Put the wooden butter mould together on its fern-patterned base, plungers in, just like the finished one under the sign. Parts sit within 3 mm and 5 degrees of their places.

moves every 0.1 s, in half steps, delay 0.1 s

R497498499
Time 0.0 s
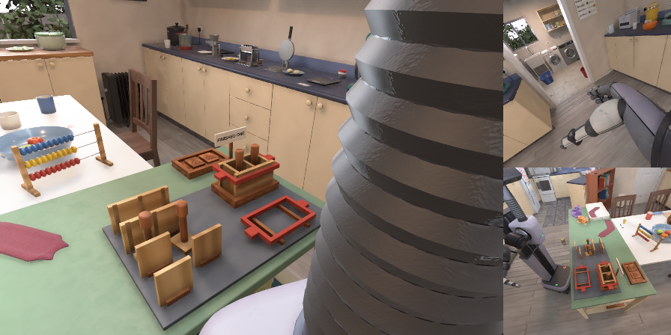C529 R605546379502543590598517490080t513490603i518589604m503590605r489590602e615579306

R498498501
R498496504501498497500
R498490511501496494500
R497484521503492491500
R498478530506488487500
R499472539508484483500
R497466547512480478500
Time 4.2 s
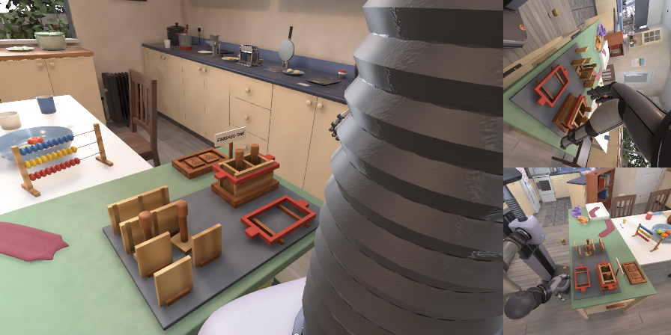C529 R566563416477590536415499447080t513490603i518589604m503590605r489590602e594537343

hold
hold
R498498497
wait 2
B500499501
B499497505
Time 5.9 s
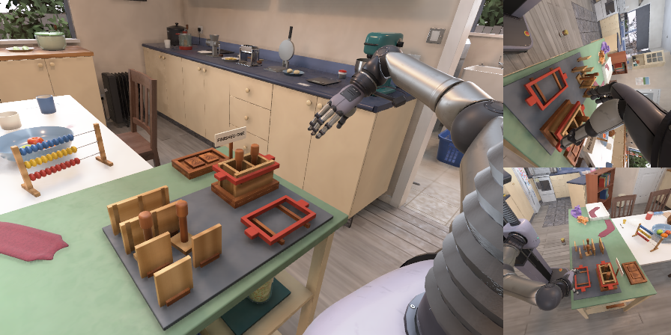C529 R550564424471591528430500428080t513490603i518589604m503590605r489590602e594537363

B489460565
B488458569
B487456573
B487454576
B486453578
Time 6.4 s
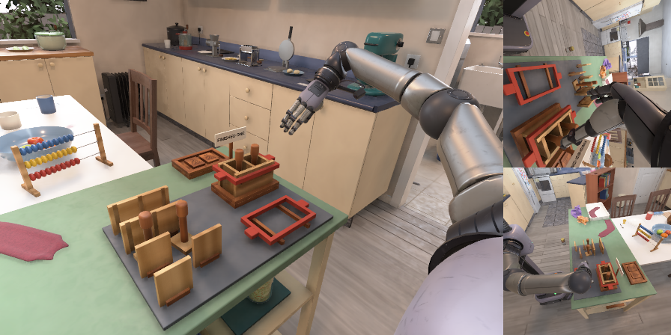C529 R530564429464591519451500413080t513490603i518589604m503590605r489590602e588536382

B486452580
B486450582
B486449584
B486449584
B486449584
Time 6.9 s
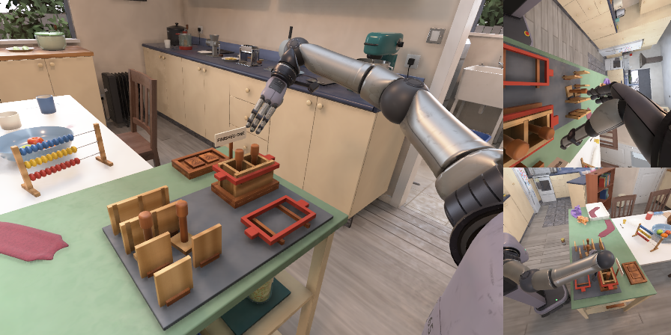C529 R505564428460591508481500402080t513490603i518589604m503590605r489590602e575536401

B486449584
B486449584
B486450583
B486451581
B486452579
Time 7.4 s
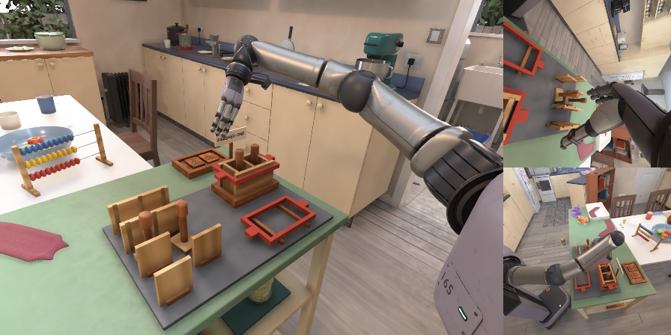C529 R481564419460591495512500401080t513490603i518589604m503590605r489590602e556536415

B486454577
B487456574
B488457570
B488459566
B488462562
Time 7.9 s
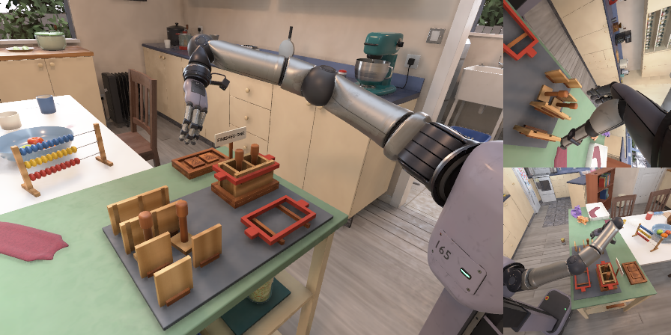C529 R464564405463591484540500408080t513490603i518589604m503590605r489590602e537536422

B489465558
B491468553
B491471548
B492475543
B493478538
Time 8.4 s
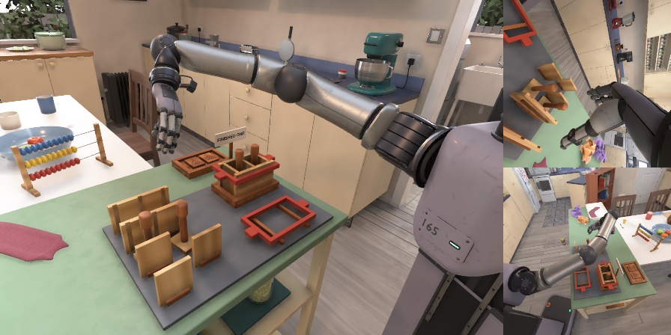C529 R454564392467591476558500418080t513490603i518589604m503590605r489590602e523536424

B494481532
B495485525
B496489519
B497492513
B498496507
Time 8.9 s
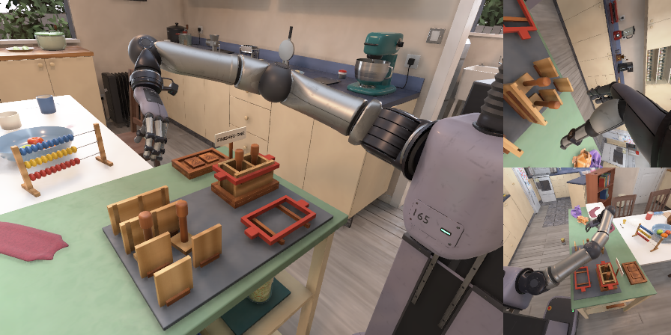C529 R450564386470591473565500424080t513490603i518589604m503590605r489590602e517536424

hold
hold
hold
hold
R503488501t500504501i500496501m500496500r500496500
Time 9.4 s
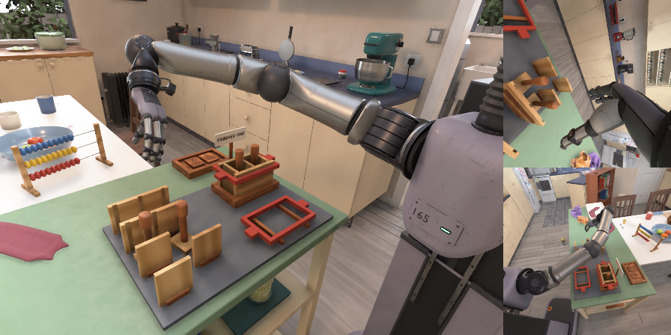C529 R450564384470591473566500425080t513490603i518589604m503590605r489590602e516536424

R504484499t500499500i500499500m500501500r500501500
R506506498t500499500i500501500m500501500r500501500
R506542498m500502500
R504584499
R504610499
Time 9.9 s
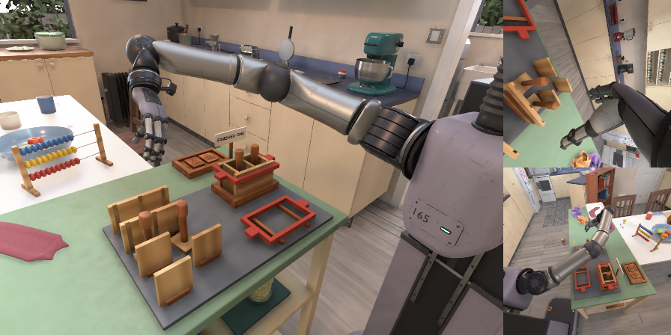C529 R450567384470591473566500425080t513489603i518589604m503590605r489590602e517538426

R504614499
R504602499t500508501i500493501m500496500r500496500
R503580498t500516501i500485501m500488500r500488500
R503560501t500515501i500486501m500488500r500488500
R502538499t500512500i500488500m500488500r500489500
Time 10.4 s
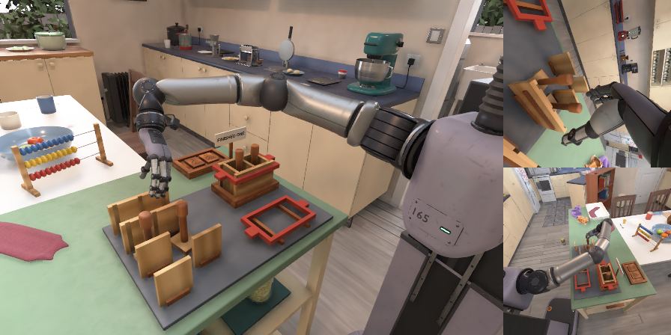C529 R451587385470591473566500425074t513496604i518582605m503585605r490586602e518544429

R502520499t500512500i500489500m500488500r500488500
R503508498t500513500i500489500m500488500r500488500
Rt500511500i500489500m500488500r500488500
Rt500504500i500495500r500490500
R502498499t500503500i500496500m500495500r500495500
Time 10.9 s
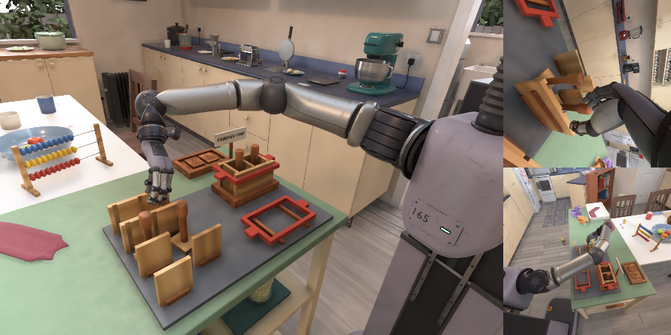C529 R451592385470591473566500425034t513517605i518562606m503565605r490565602e517546429

Rt500500499m500499500r500496500
Rt500505499i500495499m500499499
Rt500501500i500498500m500499500
Rt500504499i500497499m500498499
R503496498t500499500i500501500m500500501
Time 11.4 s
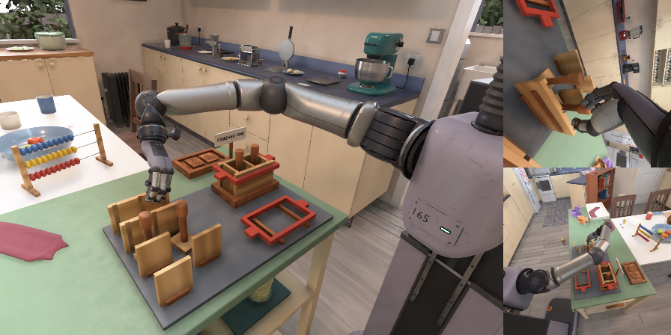C529 R451592385470591473566500425026t513521604i518557605m503561605r490560602e517546429

Ri500502500m500499500
Rt500498501
hold
Rm500499500
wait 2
R502508499501500502500
R500520500
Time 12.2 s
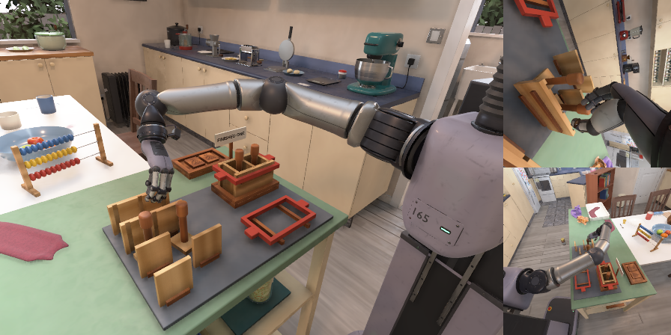C529 R451592384470591473566500425028t513519605i518559605m503560605r490560602e518545429

R501542502
R500556500
R502560499
R502554499t500505500i500496500m500496500r500495500
R502540499m500495500
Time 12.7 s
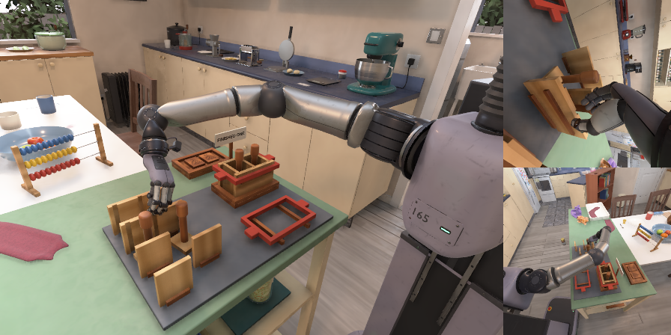C529 R451603385469591473566500425027t513519605i518559605m503559605r490559602e517549428

R502526499i500496500
R502514499t500504499m500499500
Rt500501500m500499500
Rt500503499i500499500
Rt500501500i500497500m500497500r500496500
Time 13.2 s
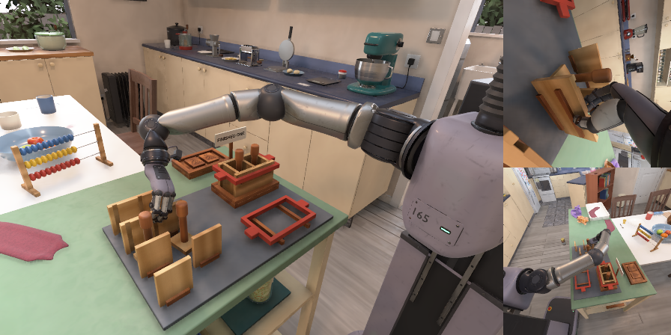C529 R450607385469591473566500425018t513525604i518555605m504555605r490555602e516550428

Rt500504500i500496500m500495500r500495500
Ri500495500m500495500r500494500
Rt500503500i500495500m500495500r500494500
Rt500499500i500495500m500495500r500494500
Ri500495500m500495500r500500499
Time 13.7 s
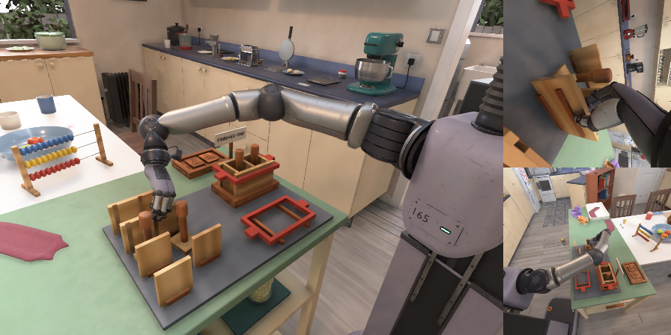C529 R451607385469591473566500425010t513526605i518549605m504549606r489548603e516550428

Ri500495500m500500499r500501499
Rm500499500r500500499
Rt500506499i500499499m500499499r500500501
Rr500501500
Rt500507499i500498499m500498500r500499500
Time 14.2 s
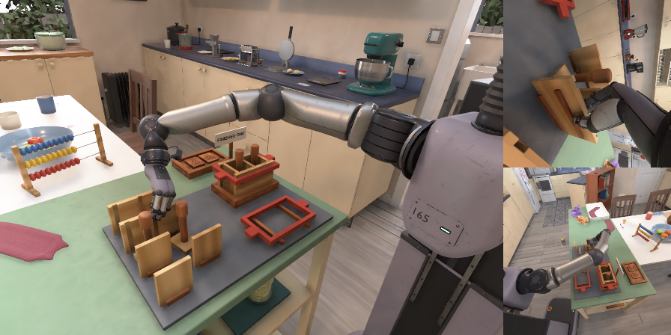C529 R451607385469591473566500425009t513525605i518547606m503547605r489548602e516550428

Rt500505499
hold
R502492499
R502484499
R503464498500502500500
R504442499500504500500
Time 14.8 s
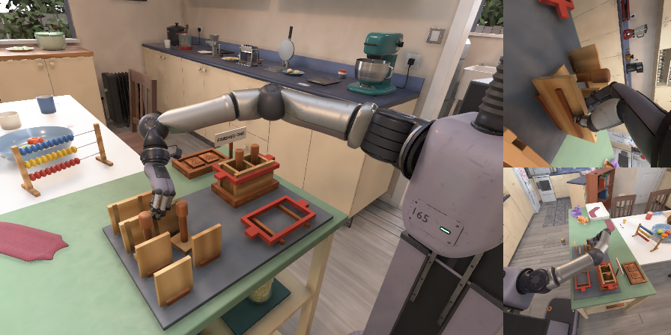C529 R450605385469591473566500425009t513526605i518547606m503547606r489547602e516549428

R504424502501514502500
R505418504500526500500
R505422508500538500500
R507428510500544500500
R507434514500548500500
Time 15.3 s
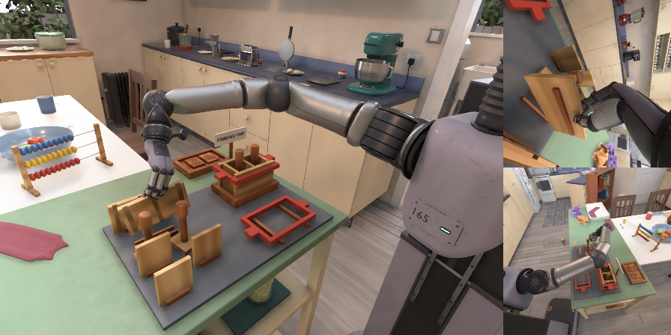C529 R451589386465591480550501414008t513526605i518547606m503546606r489547602e522545435

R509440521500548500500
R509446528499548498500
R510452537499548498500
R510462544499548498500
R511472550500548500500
